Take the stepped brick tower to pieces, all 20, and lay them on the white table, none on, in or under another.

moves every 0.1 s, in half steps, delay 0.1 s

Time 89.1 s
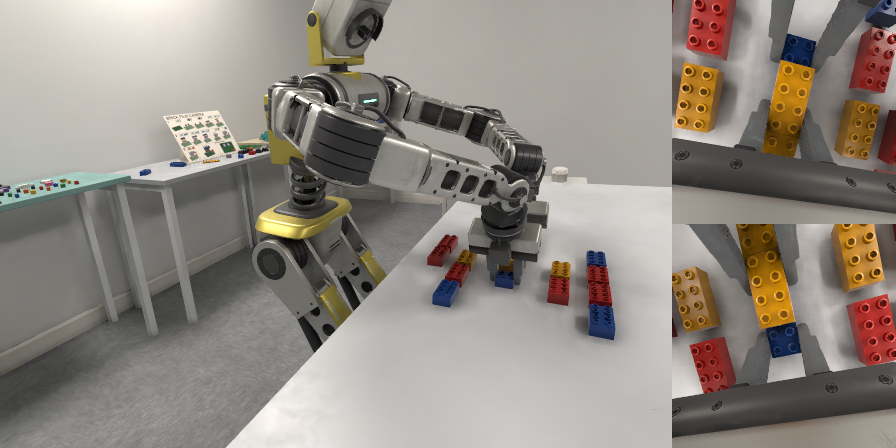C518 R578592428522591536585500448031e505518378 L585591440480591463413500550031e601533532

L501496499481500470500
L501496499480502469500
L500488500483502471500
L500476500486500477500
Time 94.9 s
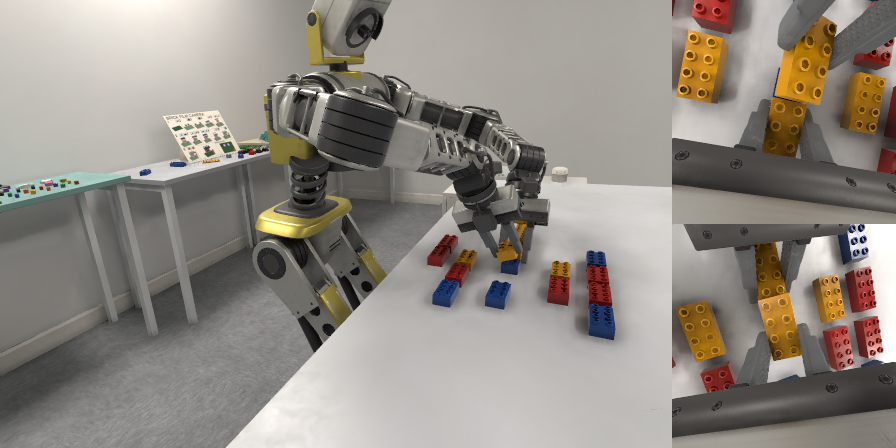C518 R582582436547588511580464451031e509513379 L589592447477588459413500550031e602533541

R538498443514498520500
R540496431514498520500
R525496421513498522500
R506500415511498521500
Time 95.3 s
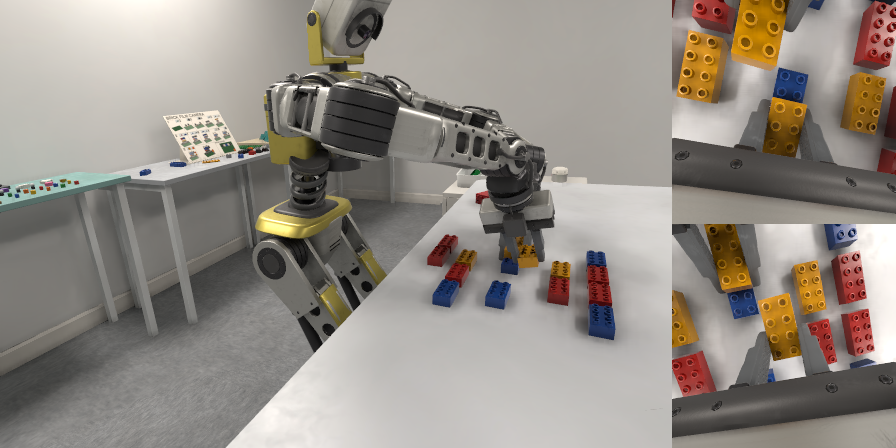C518 R589582425533592520584480450031e510511379 L589592447477588459413500550031e602533541

R488504411512498519500
R476508412512498519500
R475514414508498512500e486506495
R478524422e486506495
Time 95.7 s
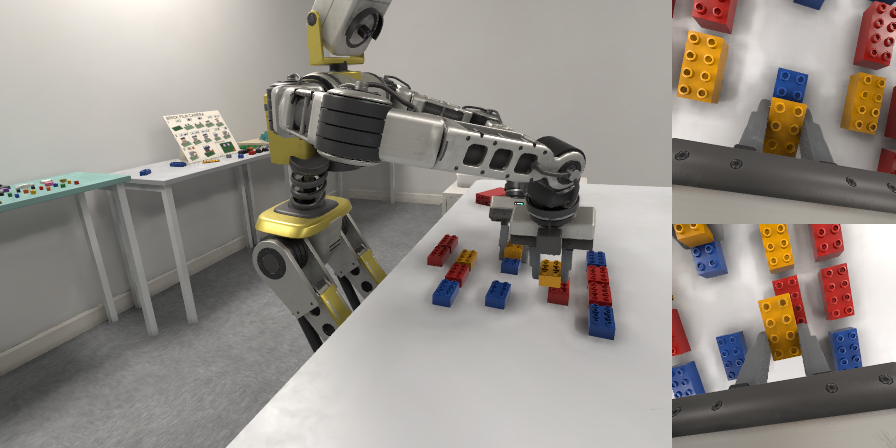C518 R587582406519594529587498450031e508513378 L589592447477588459413500550031e602533541

R486536447
R494548476
R500540494
R500524500
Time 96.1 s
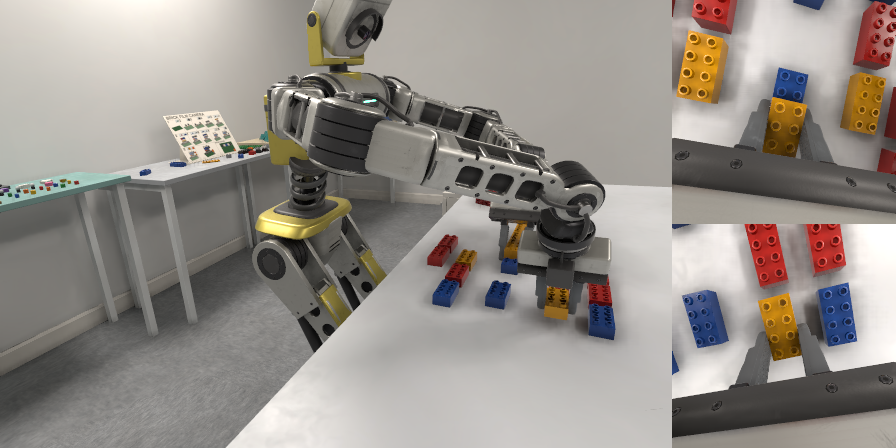C518 R584590394517594530587500451031e506516378 L589592447477588459413500550031e602534541

R500510500
R500502500500500500517 L500500500500500500523
hold
hold
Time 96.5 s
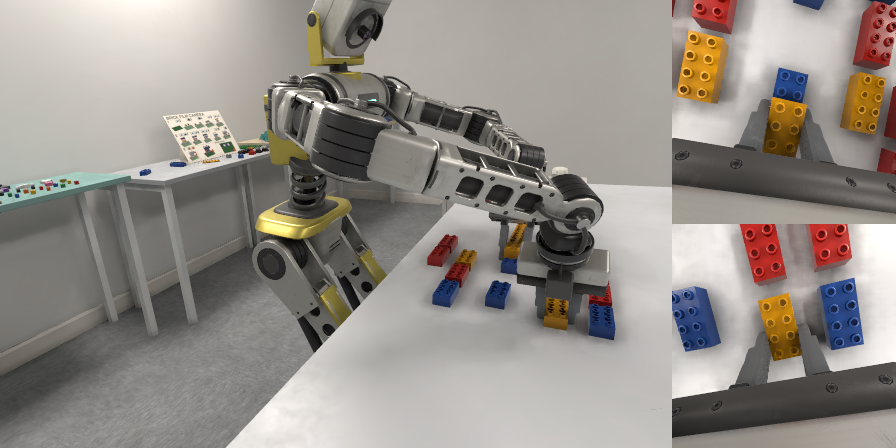C518 R584592394517594530587500451036e507517378 L589592447477588459413500550031e602534541

hold
R500494500500500500506 L500500503
R500468500 L510500519504500498500
R502442504 L520498534505500497500e507484525
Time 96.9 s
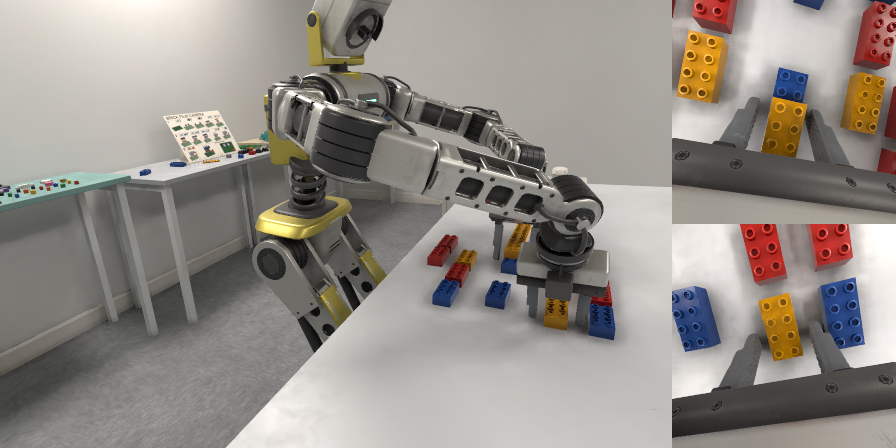C518 R584592394517594530587500451054e507517378 L589592447477588459413500550054e602534541

R505438521501500499500 L523496537505500497500
R510454543504500498500 L517496529505500497500
R514476566504502498500e516486503 L508498515
R519492584504502498500 L503500505501500499460
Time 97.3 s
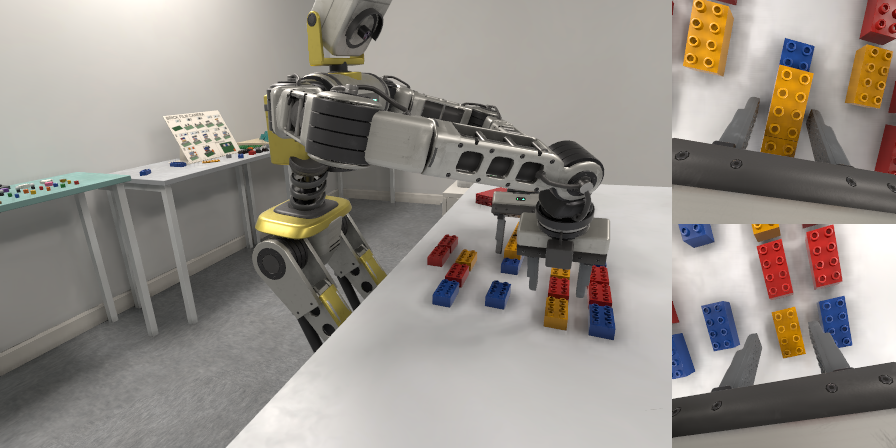C518 R585581399518593531587500451054e506513377 L593591454479590463413500550054e603531546

R522498592504502498500 L501500501500500500460
R521500594504502498500 L500500500500500500460
R517502593504502498500 L500500500500500500490
R510508592505502497500e531502514 L500500500500500500490
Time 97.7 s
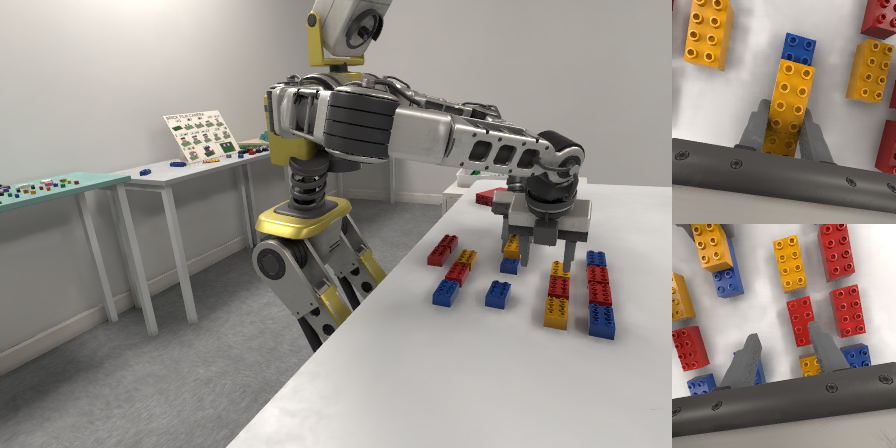C518 R589580418519592533586500449054e512512380 L593591455479591463413500550031e604531546

R495516587e525498511 L500500500500500500490
R482524578503502497500
R478526561
R480520544503500500500
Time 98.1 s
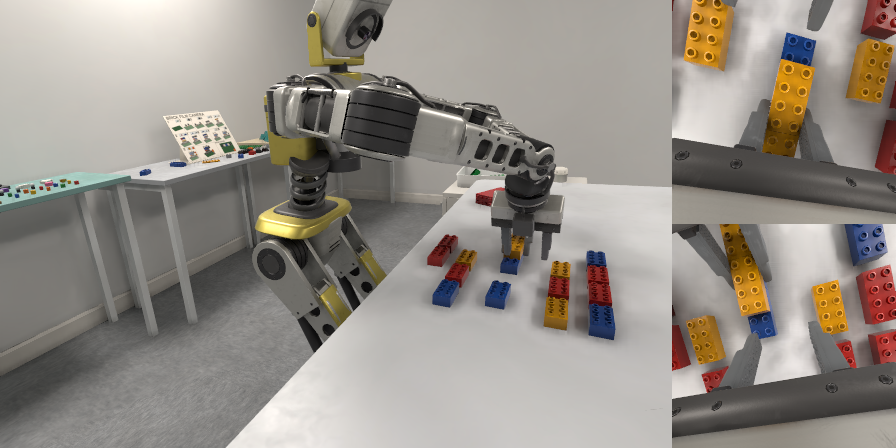C518 R589583436522591535585500448054e517512382 L593591455479591463413500550031e604531546

R489512525
hold
hold
hold
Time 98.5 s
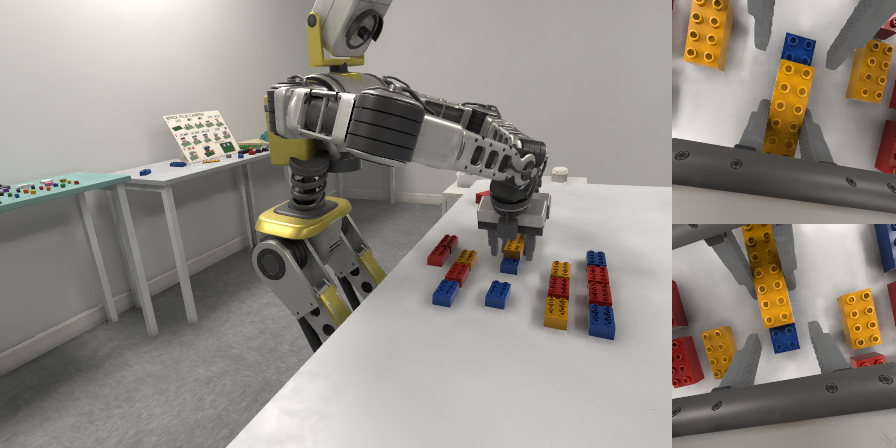C518 R586586442522591536585500448054e518514383 L593591455479591463413500550031e604531546

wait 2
R499518501
R497534503
R499532501
R500518500
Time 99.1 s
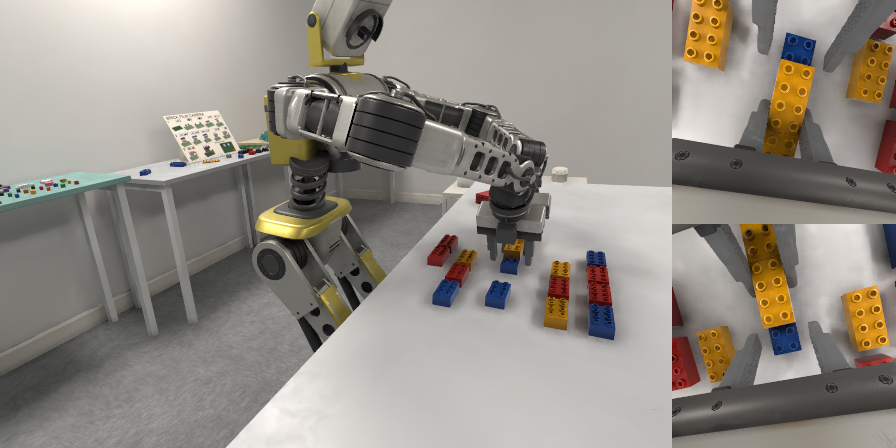C518 R586590443521591536585501448054e519516383 L593591455479591463413500550031e604531546

hold
hold
hold
R500500500500500500460
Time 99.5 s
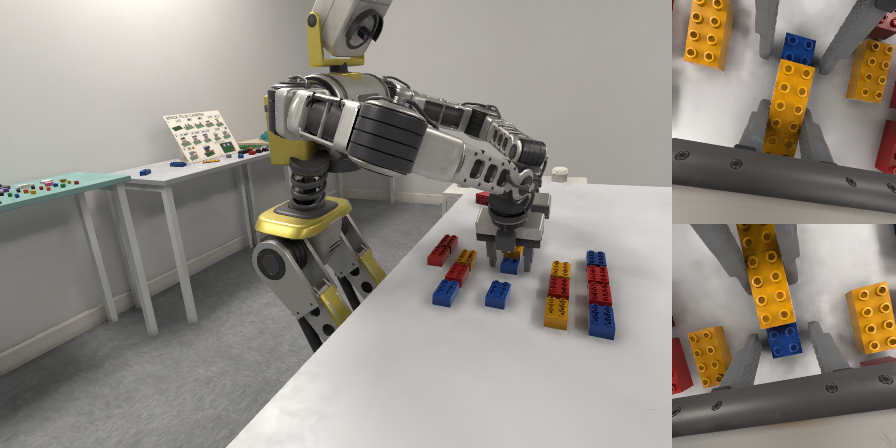C518 R586592443521591536585501448054e519517383 L593591455479591463413500550031e604531546

R500500500500500500460
R500500500500500500461
hold
L501500499495500493500
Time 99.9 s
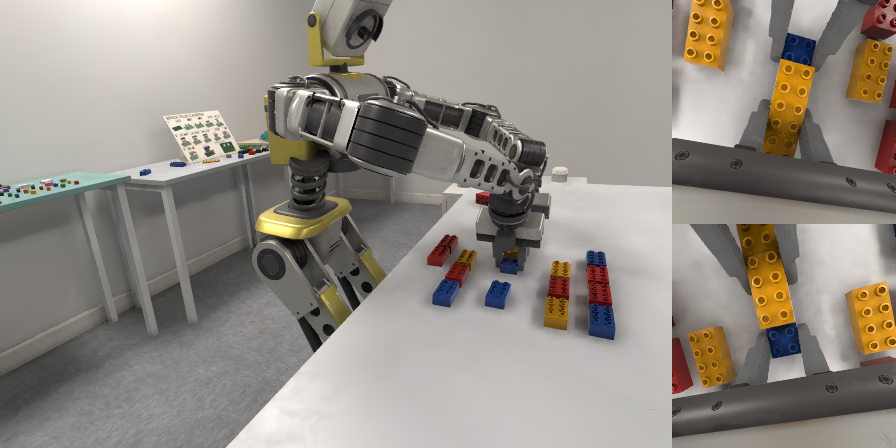C518 R586592443522591536585501448031e519517383 L593591455479591463413500550031e604531546

L501498499489500479500
R500500500 L503496500481500470500
R500500500500500500500 L503496500480500466500
L501488499481500470500
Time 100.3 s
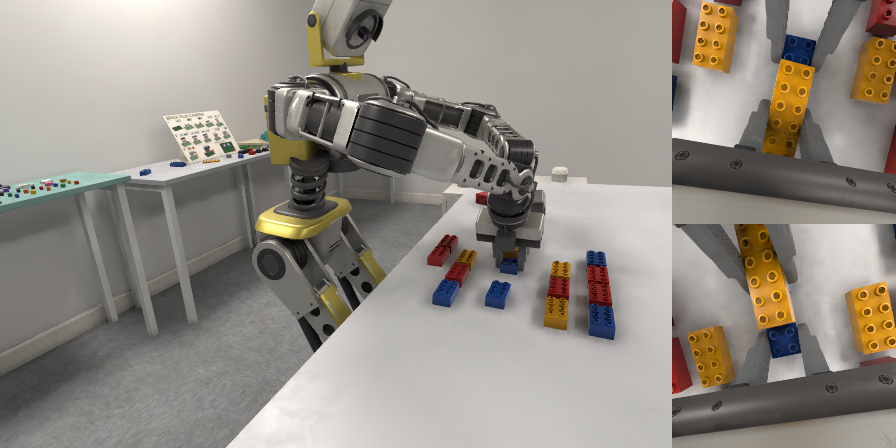C518 R586592442522591536585500448031e519517383 L593591455490589456414515549031e604531550

L500476500486500477500
L500472500491500486500
L500484500495500493500
hold
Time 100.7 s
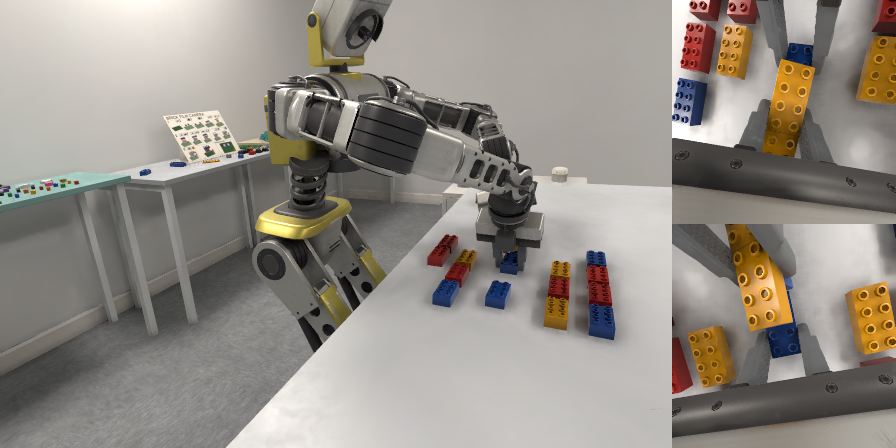C518 R586592443522591536586500448031e519517383 L594587455506584447418535546031e603531554

hold
R484500473 L500504500509500511500
R467500447 L500506500517500523500
R462500440e445490475 L499508499517500529500e504484477
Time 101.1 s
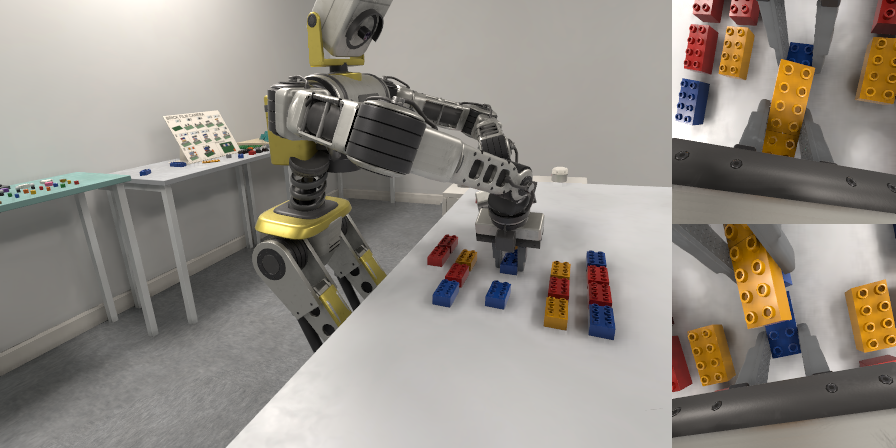C518 R585592441522591536586500448031e517517382 L594587455504585448418533547031e604530554

R467500450 L499512501516500527500
R477500463 L500516503517500526500
R483502477 L497518500517500526500
R492500488 L499514499509500516500
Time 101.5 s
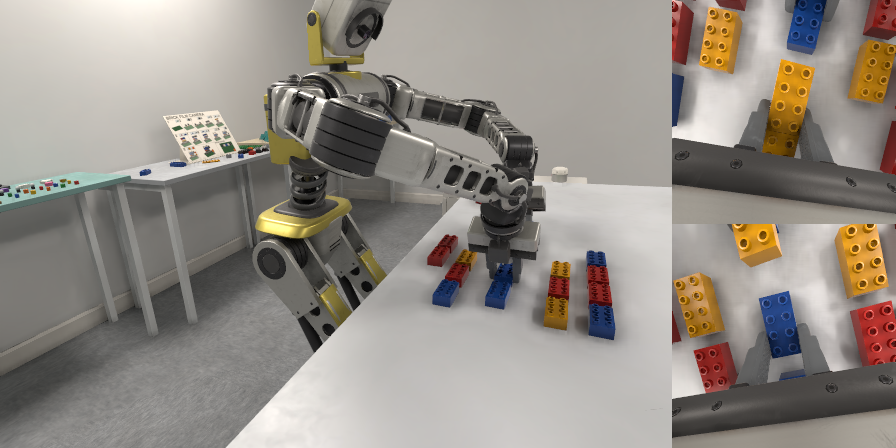C518 R578592429522591536585500448031e506516378 L593589455486590459413509549031e604529548

R498500496500500500517 L500508500503500505523
L501504501
L500502500500500500500
hold
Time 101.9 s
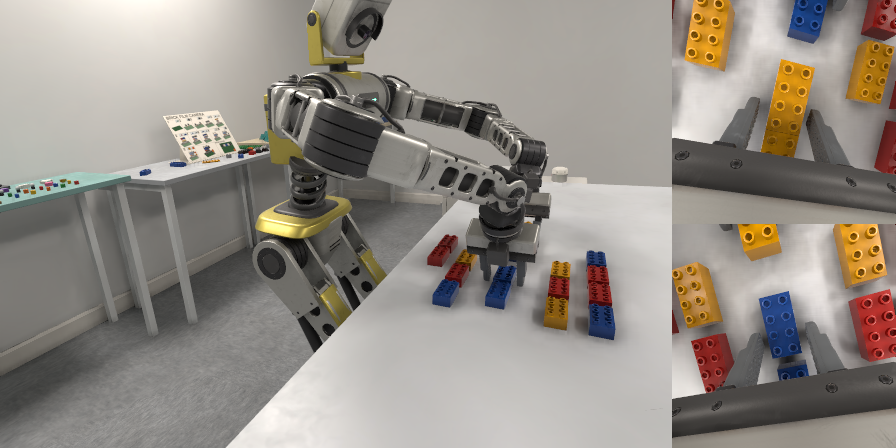C518 R577592428522591536585500448048e505516377 L593591455479591463413500549054e604530546

R500496503500500500506 L503500503
R505478510496500502500 L509502516497500500500
R514460520495500503500 L517504529495500503500
R530458545493500505500 L516502530495500503500
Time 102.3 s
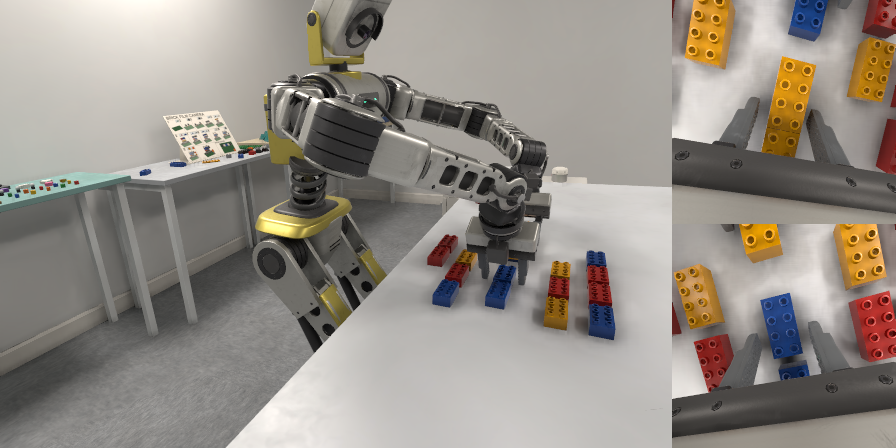C518 R577590429521591535585500448054e506515378 L594591456479590463413500549054e604530548

R542468567493500505500e575478530 L513502522495500503500
R544478574493500505500 L508502512
R541486568495500503500 L503500505499500501460
R533490553 L500498500500500500460
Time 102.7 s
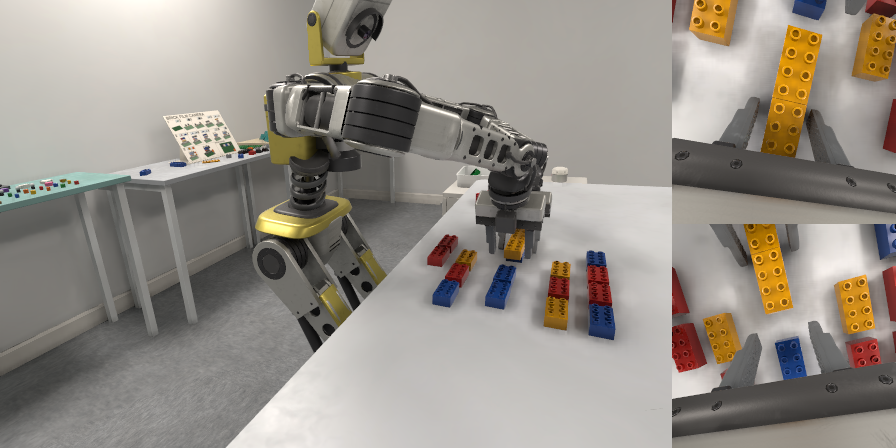C518 R585583441518593531585500448054e519510383 L597592461477588459413500549054e603531554

R525494538 L500500500500500500461
R514496520500500500500
hold
hold
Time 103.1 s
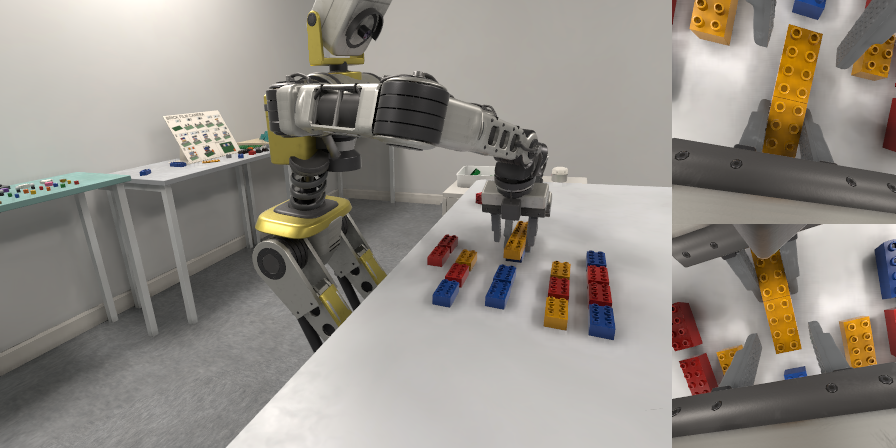C518 R590582450518594529585500448054e527510389 L597592461477588459413500550031e603531554

hold
R500518500
R500536500
R500532500
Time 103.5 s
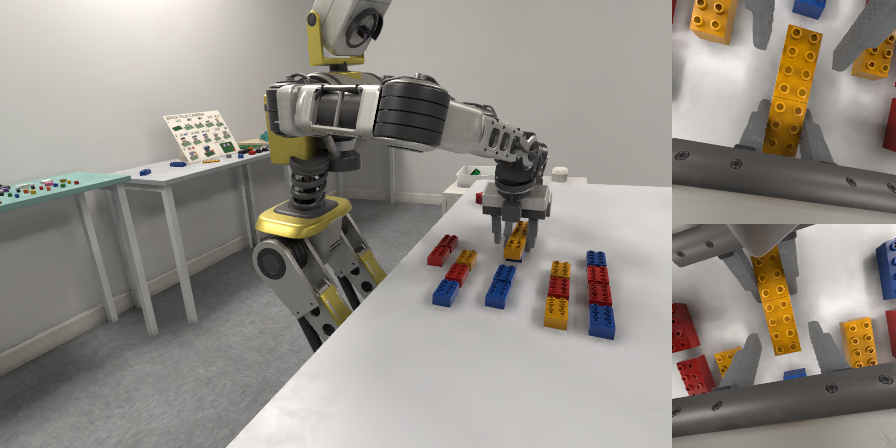C518 R590584450518594529586500448054e528511389 L597592461477588459413500549031e603531554

R500518500
R499508499
hold
hold
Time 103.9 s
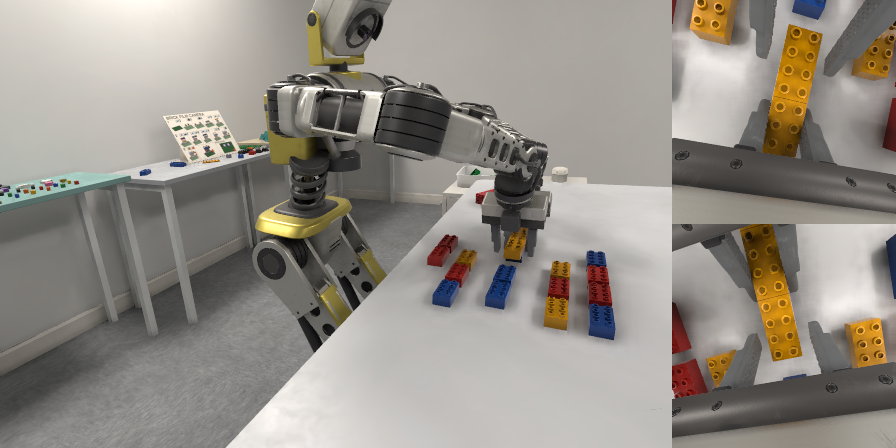C518 R590588450518594529586500448054e528514389 L597592461477588459413500549031e603531554

R500500500500500500460
R500500500500500500460
R500500500500500500460
R500500500500500500490
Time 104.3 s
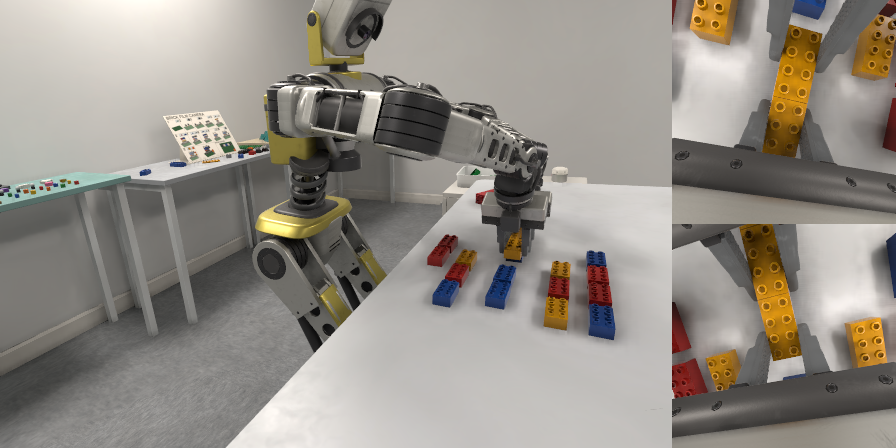C518 R590588450518594529586500448031e528514389 L597592461477588459413500549031e603531554

R500500500499500499490e501492501
R500498500491500486490e497486497
R499496501483500474500
R496496502480500469500
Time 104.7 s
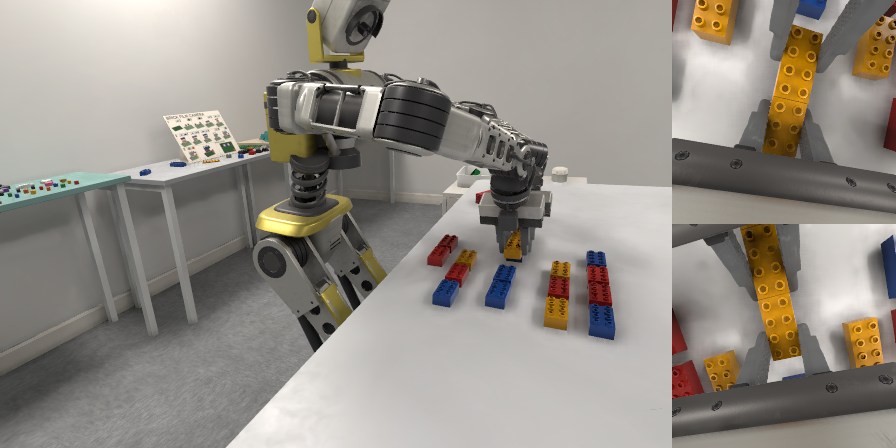C518 R590587450524594525585492448031e528512389 L597592461477588459413501550031e603530554

R499494501480500469500
R499480501483498474500
R499466501488498481500e499484499
R500474500494500489500
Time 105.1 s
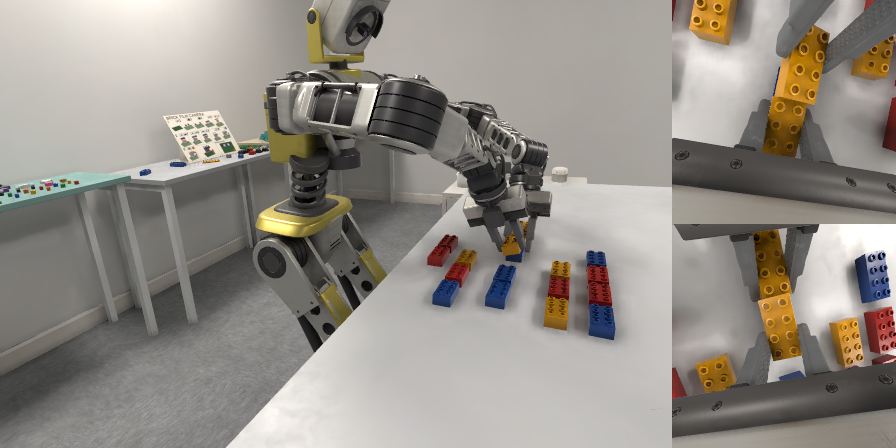C518 R589584450544589514581468451031e526511388 L597592461477588459413500550031e603530554

R500492500
hold
hold
R473498503505498510500
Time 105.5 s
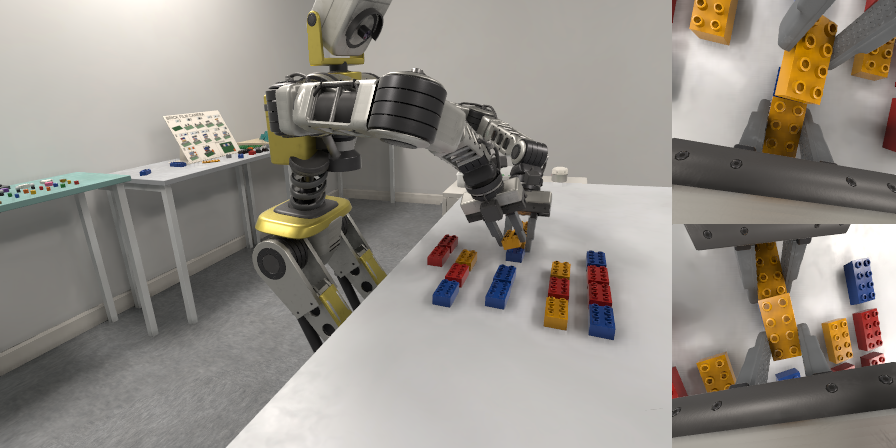C518 R589582450547588512580464452031e526509387 L597592461477588459413500549031e603531554

R445498502511498518500
R422496498513498522500
R410498493513498522500
R404500484513498522500
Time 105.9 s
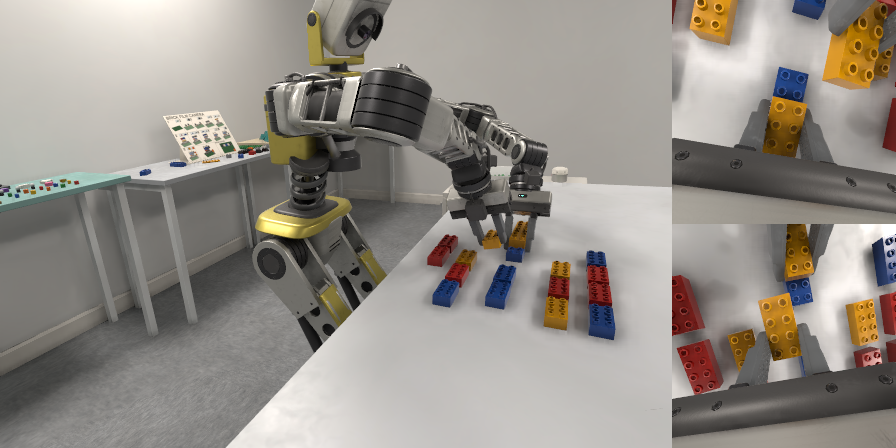C518 R577581450535592519584478450031e520508384 L597592461477588459413500549031e603531554

R404504479513498522500e427492470
R406504476513496522500e423490472 Le500500500
R406506473511496521500e418498478
R410514471506498514500e414504480
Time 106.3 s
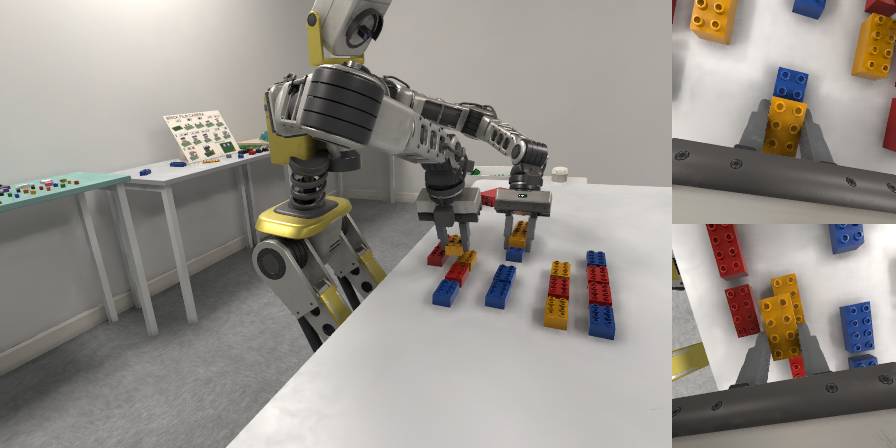C518 R557582445521594528587495451031e505506377 L597592461477588459413500549031e603531554

R421524475
R448538483
R477548493
R496540496
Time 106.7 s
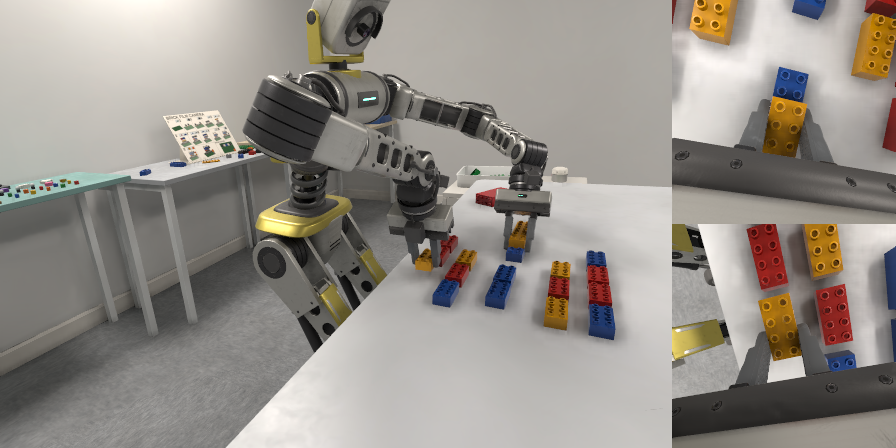C518 R543588441517594530587500451031e489509374 L597592461477588459413500549031e603531554

R500524497
R501510499
R500504500500500500517 L500500500500500500523
R500502500
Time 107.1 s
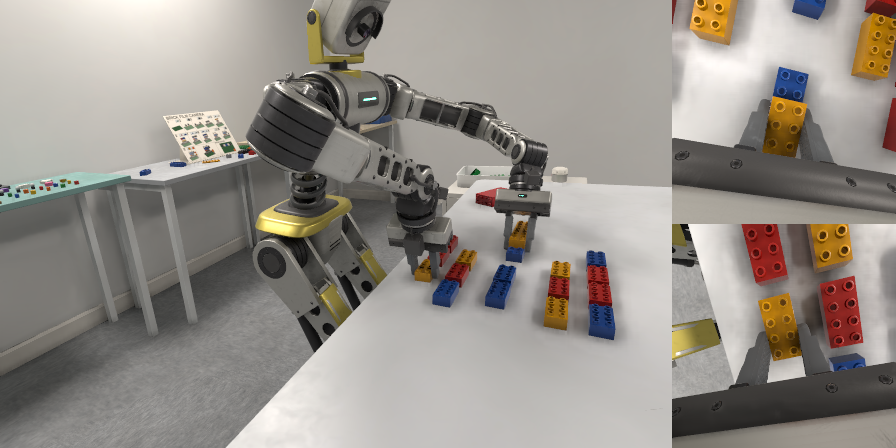C518 R542592440517594530587500451031e490511374 L597592461477588459413500549036e603531554

hold
hold
R500494500500500500506 L501500501
R500468500 L511498518503500500500
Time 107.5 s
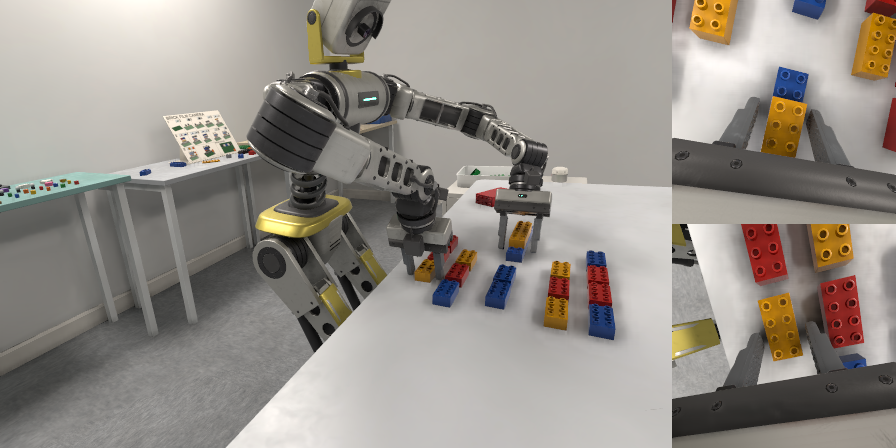C518 R542593440516594530587500451054e490511374 L597592461477588459413500549054e603531554

R504442501 L520496534505500497500
R523440510501502499500 L521496537505500497500
R547454520504502498500 L517498529505500497500
R571476528504502498500e576484511 L511500515
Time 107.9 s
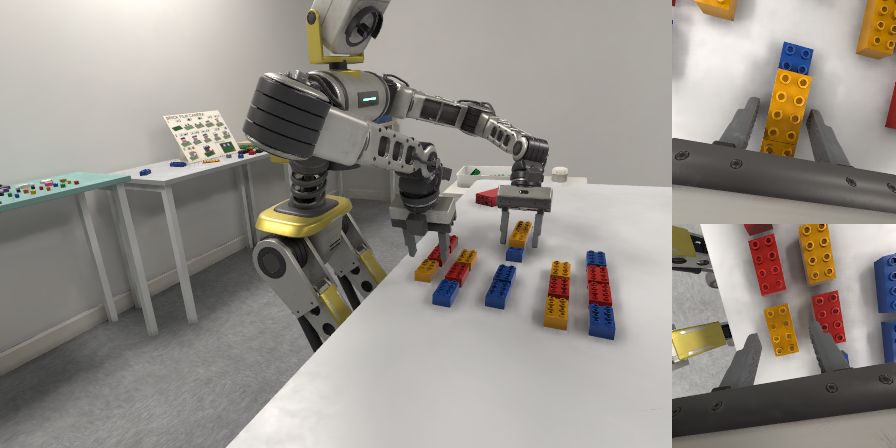C518 R545582442517594530587500451054e489508374 L600591467478590462413500549054e603529558

R587492537504502498500e595490517 L503500505501500499460
R595498541504502498500e598498525 L499500501501500499460e503494497
R595498541505502497500e591504533 L500498500500500500460
R596502537504502496500e583506533 L500500500500500500490
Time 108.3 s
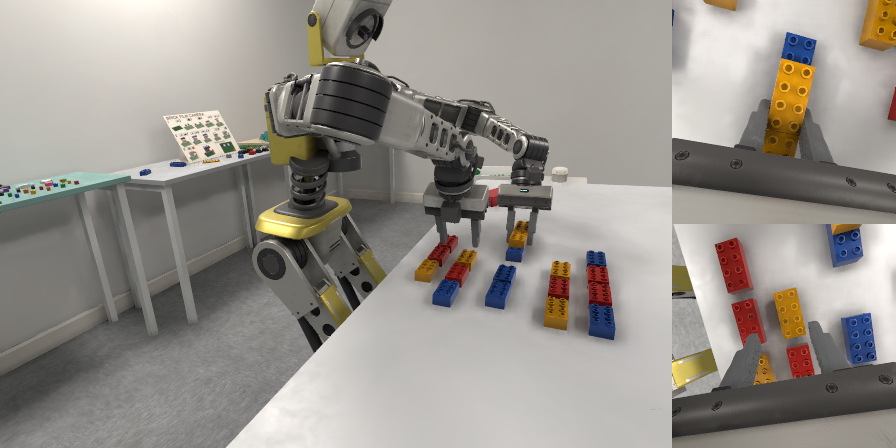C518 R564580450519593533586501449054e508506378 L601591469480591463413500549031e603529559

R597506533504502496500e576512535 L500500500500500500490
R595516523504502496500e564516536 L500500497500500500490
R589528512504502498500
R572526503 L500500500
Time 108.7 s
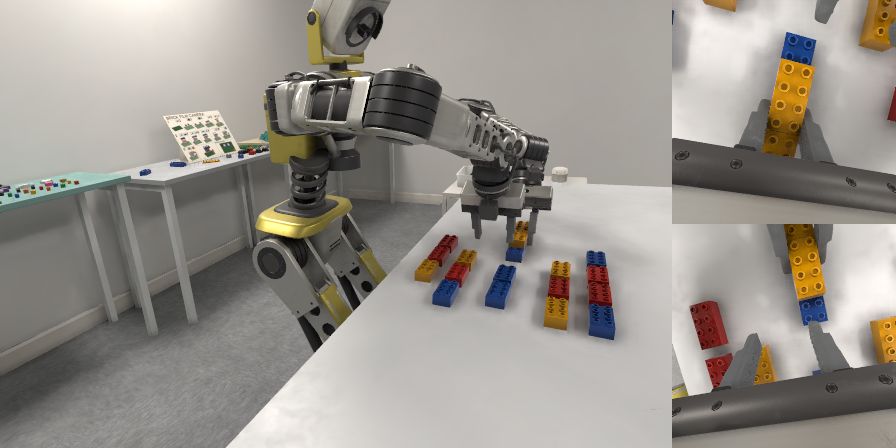C518 R584582456521591535586500448054e524508386 L601591468479591463413500549031e603528559

R552522498501500499500
R528514498
R510506498
hold
